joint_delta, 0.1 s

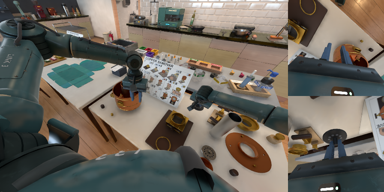R joints 78 23 -101 74 -132 67 -92, 630 -156 116, 51 -20 -83, 38 93 1, 13. L joints 111 46 -119 110 104 -74 -114, 420 200 229, -6 -2 -100, -15 99 -1, 30. Torso joints 413. Base. Head 22 45. Camera 105 30 603, 66 26 -70, 37 -93 0

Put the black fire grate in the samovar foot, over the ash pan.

R516519494625487547535488 L500500500501499500501501 B500500500
